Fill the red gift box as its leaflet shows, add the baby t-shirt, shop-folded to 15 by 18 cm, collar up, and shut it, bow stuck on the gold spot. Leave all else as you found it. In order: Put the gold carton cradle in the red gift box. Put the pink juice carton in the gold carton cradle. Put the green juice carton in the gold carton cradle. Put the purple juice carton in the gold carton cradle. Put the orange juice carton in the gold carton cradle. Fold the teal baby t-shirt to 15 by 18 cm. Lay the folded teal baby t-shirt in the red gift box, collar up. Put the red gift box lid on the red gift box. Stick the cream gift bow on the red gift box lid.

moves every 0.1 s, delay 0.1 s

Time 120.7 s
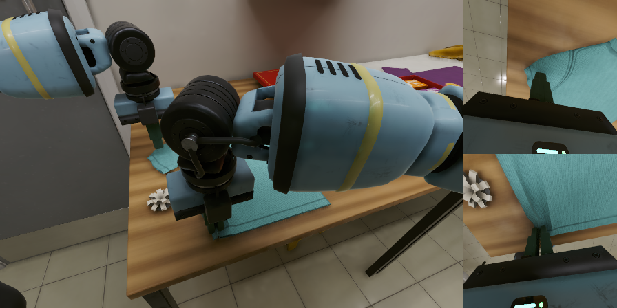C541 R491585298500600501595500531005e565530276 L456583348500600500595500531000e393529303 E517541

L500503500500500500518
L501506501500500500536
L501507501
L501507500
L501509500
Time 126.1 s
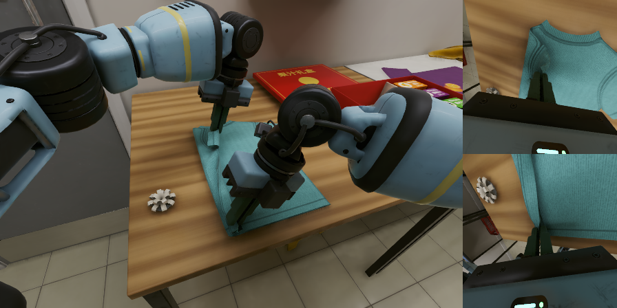C541 R499584300455588486584547528004e590548270 L490581359473596491591528530003e448529313 E517541

R502501501498500505500 L505509501499500503500
R501502500499500504500 L504509501499500502500
R500501500499500504500 L503509501499500502500
R500501500499500504500 L502508501499500502500
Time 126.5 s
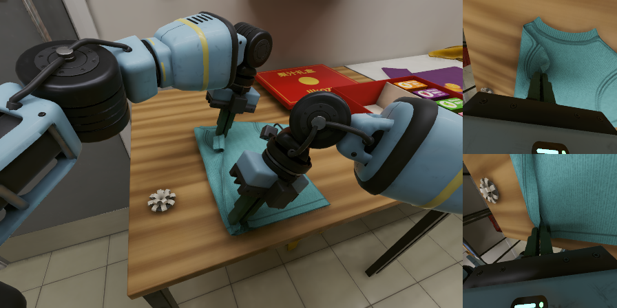C541 R500585300449585484580553526004e592551268 L492585360470595490590532530003e454532312 E517541

R500501500499500503500 L501506500500500502500
L500504500
hold
hold
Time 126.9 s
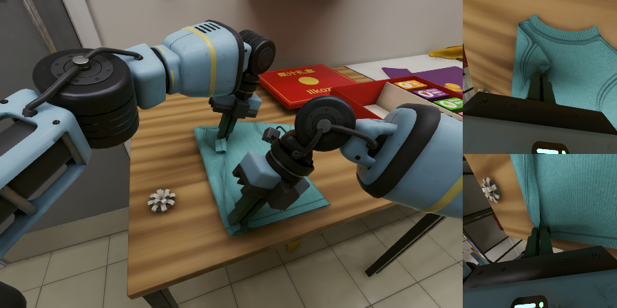C541 R500585301446582483578557526004e593553268 L493587360468594490589534530003e455534312 E517541

hold
hold
R500499500502500495514 L500499500500500498519e495494500
R500498500503500489519 L500498500501500495526
R500498500505500486500 L498498500503500491500
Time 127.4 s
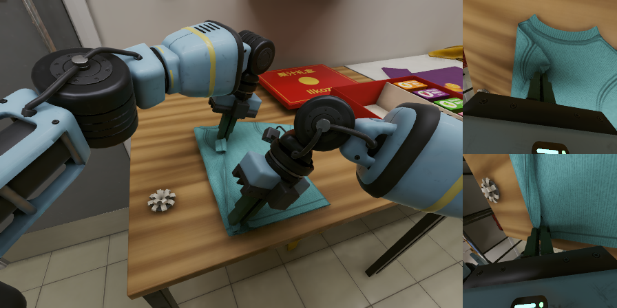C541 R500585300450585484581552527020e591549269 L492587360470595490590532530013e453532312 E517541

R500499500505500484504 L497499500504500488515
R499501500505500484500 L497499499504500487500
R499501500506500484500 L498500499504500488500
R500502500506500483500 L499500500504500490500
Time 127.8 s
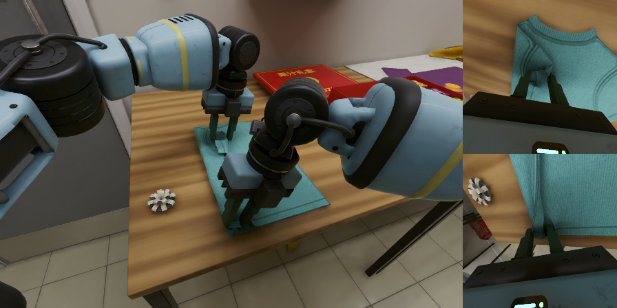C541 R500585300471595491591530530027e583540272 L492586360486599495594515531035e437530314 E517541

R499502500505500484500e475477506 L500500500502500493500
R499501500504500487500 L500500500501500496500
R500500500503500491500
L500500500
